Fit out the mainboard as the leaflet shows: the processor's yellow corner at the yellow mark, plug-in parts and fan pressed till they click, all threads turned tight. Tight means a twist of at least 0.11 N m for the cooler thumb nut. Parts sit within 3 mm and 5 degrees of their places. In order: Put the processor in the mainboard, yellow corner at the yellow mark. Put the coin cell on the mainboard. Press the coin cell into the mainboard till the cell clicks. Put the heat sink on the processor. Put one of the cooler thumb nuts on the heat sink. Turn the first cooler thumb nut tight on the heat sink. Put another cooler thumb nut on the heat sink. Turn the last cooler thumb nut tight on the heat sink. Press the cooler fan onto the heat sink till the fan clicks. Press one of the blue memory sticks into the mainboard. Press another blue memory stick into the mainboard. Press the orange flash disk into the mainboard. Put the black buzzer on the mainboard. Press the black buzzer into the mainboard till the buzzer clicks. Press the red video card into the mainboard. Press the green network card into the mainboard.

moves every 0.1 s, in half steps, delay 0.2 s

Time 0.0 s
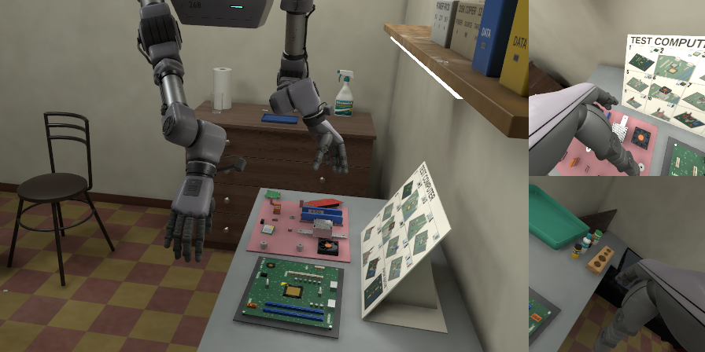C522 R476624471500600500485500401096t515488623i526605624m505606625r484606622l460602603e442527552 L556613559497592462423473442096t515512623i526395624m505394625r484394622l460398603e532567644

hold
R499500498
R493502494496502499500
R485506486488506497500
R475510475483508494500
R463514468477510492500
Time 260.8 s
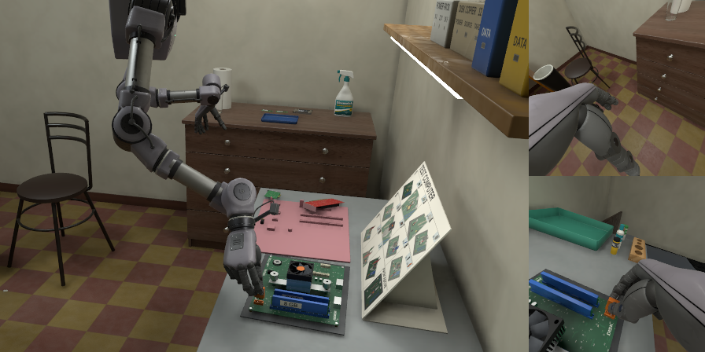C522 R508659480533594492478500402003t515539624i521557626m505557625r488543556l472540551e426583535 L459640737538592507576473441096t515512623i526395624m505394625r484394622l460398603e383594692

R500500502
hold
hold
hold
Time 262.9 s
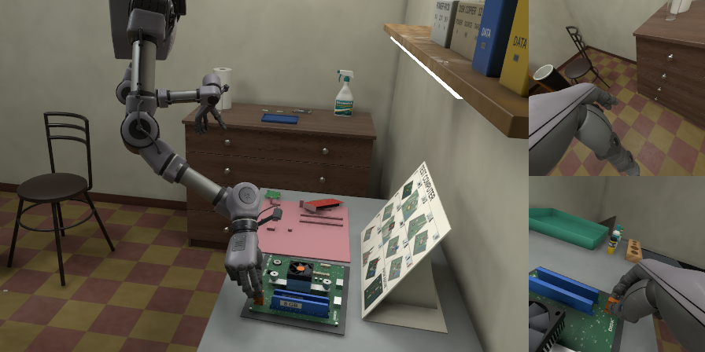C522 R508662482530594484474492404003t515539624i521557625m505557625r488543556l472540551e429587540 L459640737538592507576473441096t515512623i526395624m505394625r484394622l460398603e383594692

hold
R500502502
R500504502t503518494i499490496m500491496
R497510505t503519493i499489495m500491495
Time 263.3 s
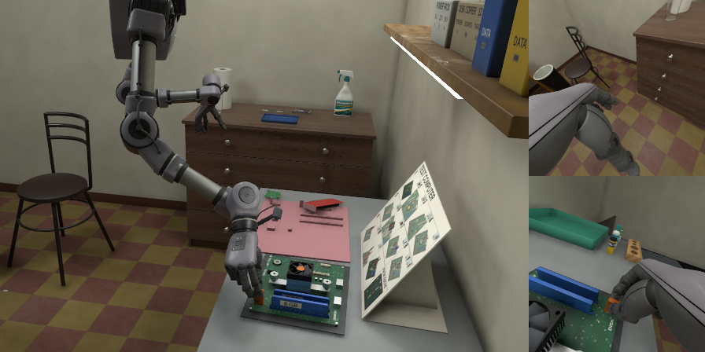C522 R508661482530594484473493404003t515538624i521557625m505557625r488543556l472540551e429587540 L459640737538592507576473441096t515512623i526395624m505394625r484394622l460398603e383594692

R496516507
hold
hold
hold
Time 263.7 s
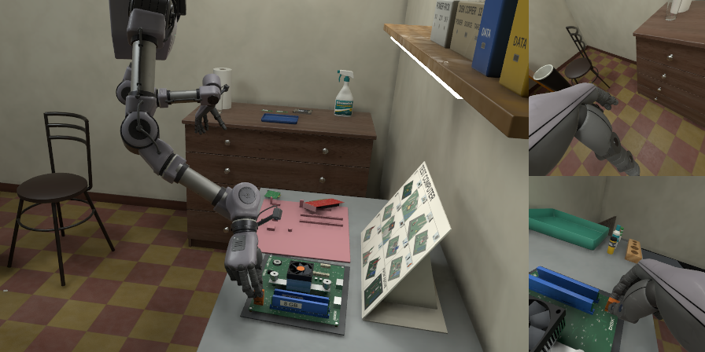C522 R508662482530594484474492404003t515539624i521556625m505556624r488543556l472540551e429587541 L459640737538592506576473441096t515512623i526395624m505394625r484394622l460398603e383594692

R496502501
R498494500
R500496498
hold
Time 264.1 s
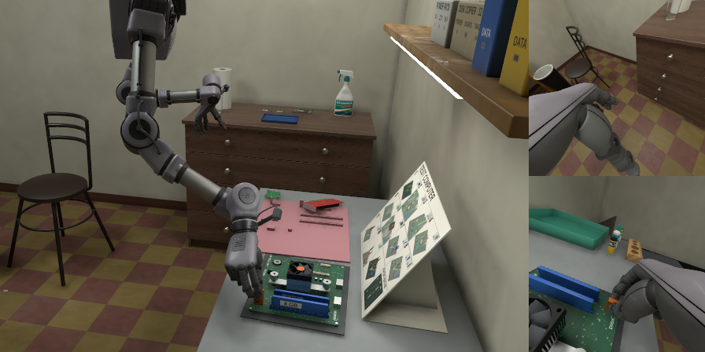C522 R508662482530594484474492404003t515539624i521556625m505557624r488543556l472540551e429587540 L459640737538592507576473441096t515512623i526395624m505394625r484394622l460398603e383594692

hold
R500498500
hold
R500496498
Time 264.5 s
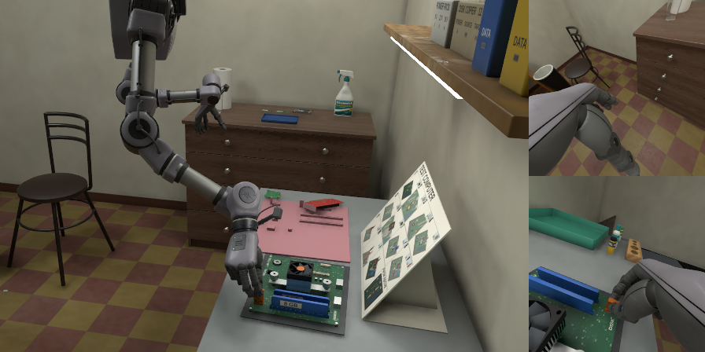C522 R508661482530594485474493404003t515538625i521556625m505557624r488543556l472540551e429587540 L459640737538592507576473441096t515512623i526395624m505394625r484394622l460398603e383594692

R500496498
R500496498
hold
hold
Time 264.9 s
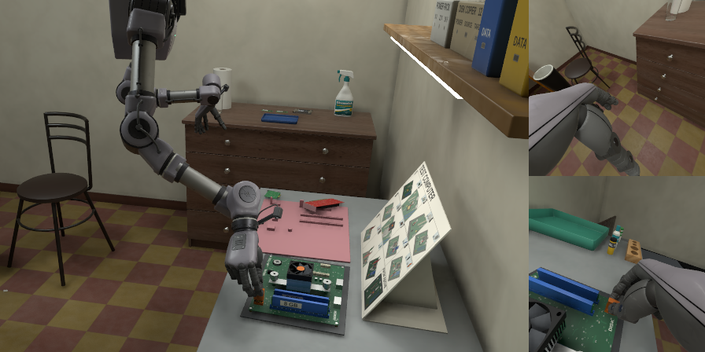C522 R508661482530594485474493404003t515538625i521556625m505556624r488543556l472540551e429587540 L459640737538592507576473441096t515512623i526395624m505394625r484394622l460398603e383594692

hold
R500494500
R500490500
R500492500
hold
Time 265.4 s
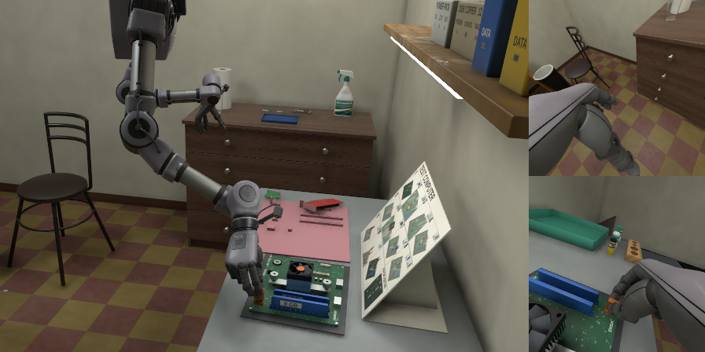C522 R509660482530594485474493404003t515538625i521556625m505556624r488543556l472540551e429586539 L459640737538592507576473441096t515512623i526395624m505394625r484394622l460398603e383594692

hold
hold
R500502500
R500506500t503520492
R500508500
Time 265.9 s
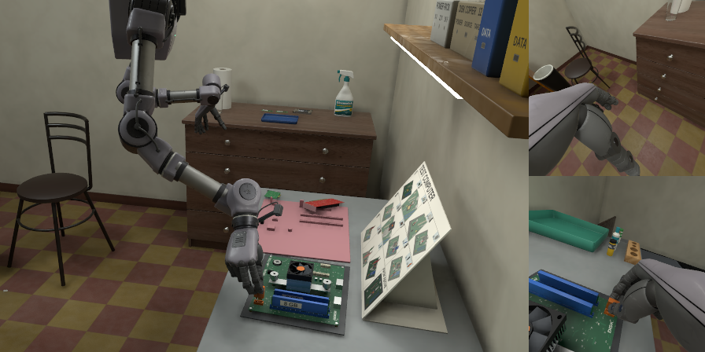C522 R508659482530594485473493404003t515538625i521556625m505556624r488543556l472540551e429586539 L459640737538592507576473441096t515512623i526395624m505394625r484394622l460398603e383594692

R498508500
R498506500
R499506498
hold
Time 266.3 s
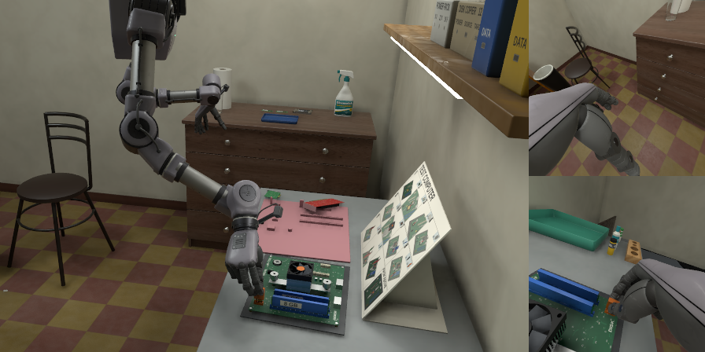C522 R508661482530594485473493404003t515538624i521556625m505556624r488543556l472540551e429587540 L459640737538592507576473441096t515512623i526395624m505394625r484394622l460398603e383594692

R499504498
hold
hold
R500504500
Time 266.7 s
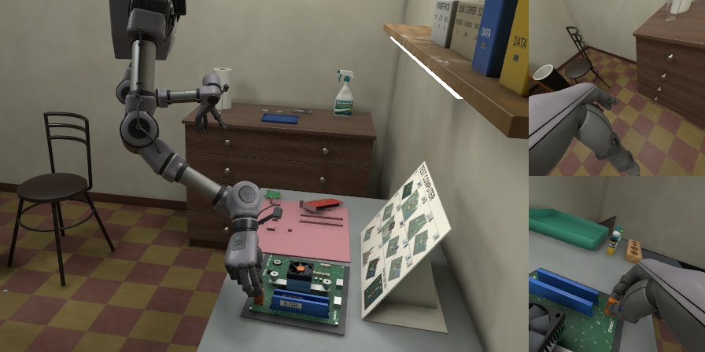C522 R508661481530594485474493404003t515539624i521556625m505556624r488543556l472540551e429587540 L459640737538592507576473441096t515512623i526395624m505394625r484394622l460398603e383594692

hold
hold
R500500500502500500500
R500496500504500499500
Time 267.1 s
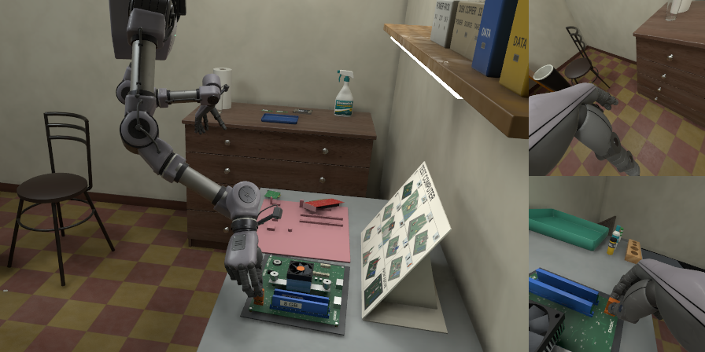C522 R508661481530594485474493404003t515539624i521556625m505556624r488543556l472540551e429587540 L459640737538592507576473441096t515512623i526395624m505394625r484394622l460398603e383594692

R499494498511500497500
R499494498516500496500
R499494496515500498500
hold
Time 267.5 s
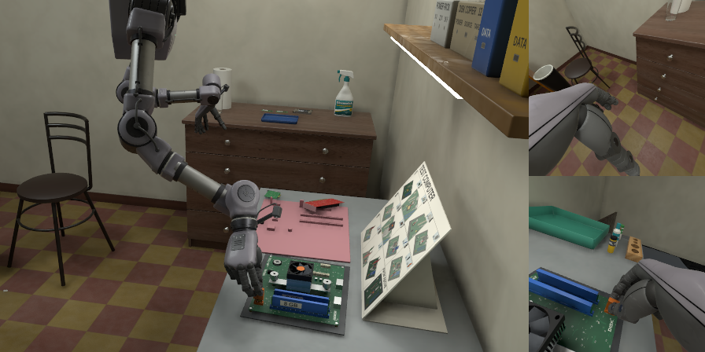C522 R508660481532594491473500404003t515539624i521556625m505556624r488543556l472540551e428584537 L459640737538592507576473441096t515512623i526395624m505394625r484394622l460398603e383594692

hold
hold
R500504500
R500508500
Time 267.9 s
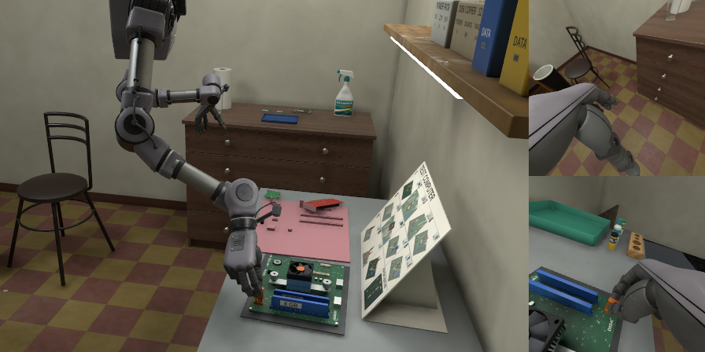C522 R508660481532595494473503404003t515539624i521556625m505556624r488543556l472540551e428583535 L459640737538592507576473441096t515512623i526395624m505394625r484394622l460398603e383594692

R500510500
R500510500
hold
hold
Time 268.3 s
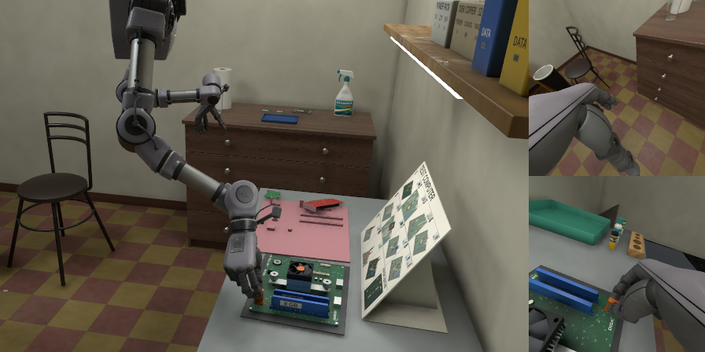C522 R508661481532595494473503404003t515539624i521556625m505556624r488543556l472540551e428584536 L459640737538592507576473441096t515512623i526395624m505394625r484394622l460398603e383594692

Rt503520492i499490496m500493497
hold
Rt504523491i499488496m500491497
R497506503t504525489i499487495m500490496
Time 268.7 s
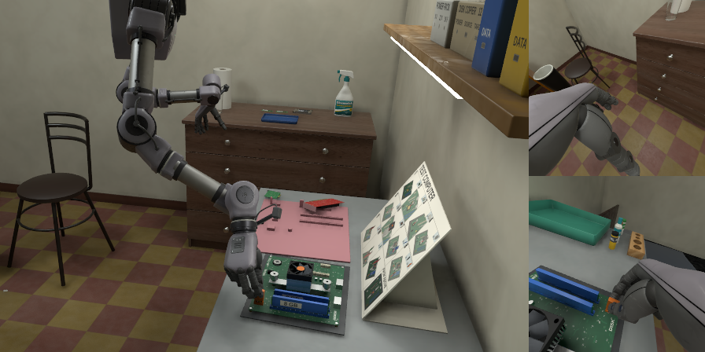C522 R508661481532595494474503404003t515539624i521557625m505556624r488543556l472540551e429584536 L459640737538592507576473441096t515512623i526395624m505394625r484394622l460398603e383594692

R495508503
R495510505i499486494
R494514507m500490495
hold
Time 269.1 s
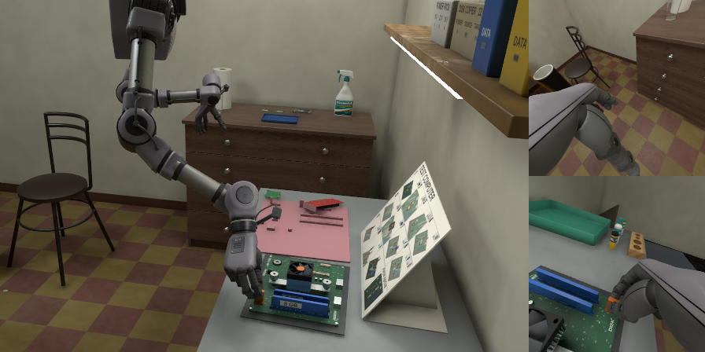C522 R508661481532595494474503404002t516540624i521557625m505556624r488543556l472540551e428584536 L459640737538592506576473441096t515512623i526395624m505394625r484394622l460398603e383594692

hold
hold
R495510505
R495506503
R497496503
